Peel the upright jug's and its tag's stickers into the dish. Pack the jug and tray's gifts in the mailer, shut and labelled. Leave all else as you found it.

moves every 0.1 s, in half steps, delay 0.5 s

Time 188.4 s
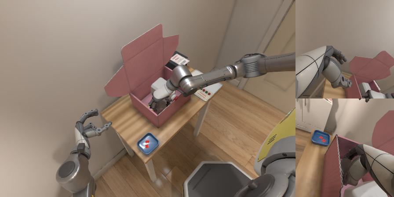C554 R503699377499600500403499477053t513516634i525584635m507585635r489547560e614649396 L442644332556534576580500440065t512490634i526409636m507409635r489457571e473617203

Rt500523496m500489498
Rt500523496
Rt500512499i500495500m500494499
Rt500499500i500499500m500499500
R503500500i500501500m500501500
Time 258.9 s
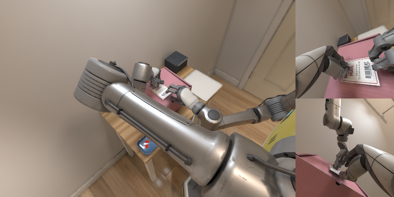C554 R515671379447557562463418544023t515531634i525571635m507571636r489543571e637674353 L497677400500600501467500406000t518456634i525447635m507447634r489444632e470571312

R503498500t500499500i500501500m500501500 L500506497t501490497
R523492506500498500500t499496500i500504500m500504500 L498500496t501490497
R546486515500494500500t499492500i500508501m500508500 L498492496497500500500t501490497
R559482520500492500500t498490500i500510501m500510500e565486533 L491486506t501490496
R564478520500492500500t498489500i500511500m500511500e567482537 L483484520t501490496
R565480519500492500500e569478534 L483494520t501490496
R562480519500492500500e570476532 L493508507t501491497
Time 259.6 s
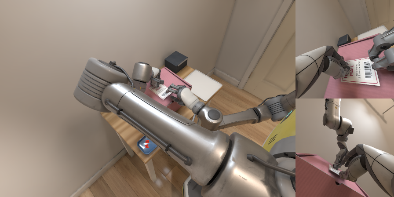C554 R517670379446558562462418543026t515530634i525572635m507572636r489543571e639673353 L497676400500600500467500406000t518455634i525446635m507447634r489444632e470570312

R561480521502492501500e569472531 L498516499t501491497
R562480519502492501500e569468531 L500518497t501491497
R562480519500494500500e569462531 Lt501492497i498504498m499501499
R561482521500494500500 Lt500497499i499501499m499500500
R558482521500492500500 L500504497t501492497i499504498m500501499
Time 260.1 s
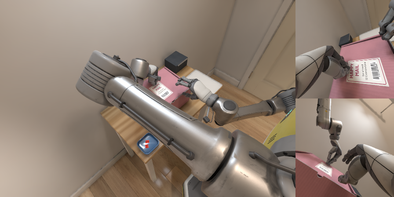C554 R533666385442558557459419541052t513517635i525585635m507585636r489543571e657669361 L494675403500600499467499406000t518455634i525446636m507447635r489444632e472569314

R559482520500492500500 L499492494t501490496i499505498
R561480521500492500500 L521488470t501490497
R561480518502492501500e568436533 L547486443t501491497
R562478516502492501500 L545496446t501491497
R562478516502492501500 L522506472t501491497
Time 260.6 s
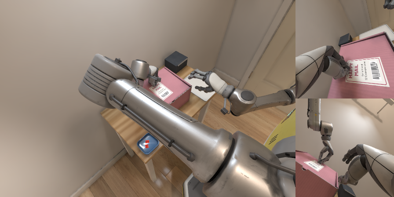C554 R548661390438558553456419538052t513517635i525585635m507585636r489543571e676658369 L494676403500600499467499406000t518456634i525446635m506447634r489444632e472570314

R561480521500492500500 L503518492t501491497
R558484521500494500500 L498518499t501491497
R540488513500496500500 L498512499t500493498i498506498
L498510496t500497499i499502499m499500500
L498502496t500493498i499504499m499501500
